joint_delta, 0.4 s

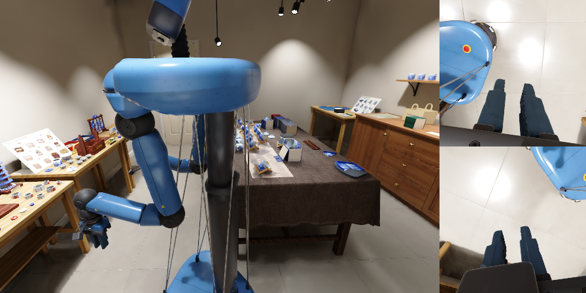R joints -17 -1 111 0 -110 138, 406 -115 848, 0 0 -100, -86 52 0, 22. L joints 21 -17 127 0 -110 -98, 306 300 857, 0 0 -100, 98 21 0, 22. Torso joints 700. Base. Camera -378 657 1504, 35 -86 -37, -93 -37 -3

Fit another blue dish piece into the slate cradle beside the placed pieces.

R499499502500500501500 L501499501500500499500 B511501498
